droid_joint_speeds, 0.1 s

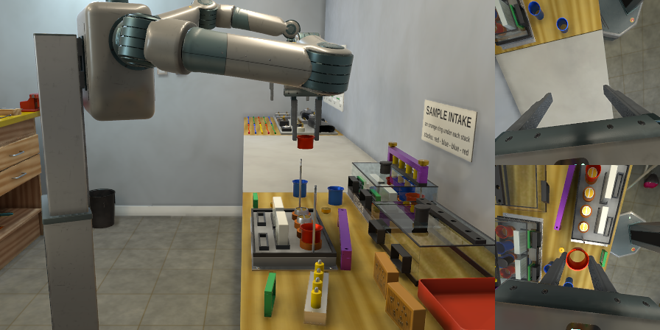R joints 79 42 -75 116 85 -100 6, 547 -194 257, 1 0 -100, -92 40 -1, 53. L joints 111 28 -123 67 116 -78 93, 749 276 327, 0 0 -100, -89 46 0, 128. Torso joints 864. Base. Camera -164 -1388 483, 39 89 -22, 92 -40 0

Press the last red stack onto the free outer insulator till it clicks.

[-0.35, 0.41, -0.09, 0.27, -0.30, 0.26, -0.16, 0.66, -0.01, -0.01, 0.00, -0.02, 0.00, 0.00, -0.01, 0.00, 0.000, 0.000, 0.000, 0.00]
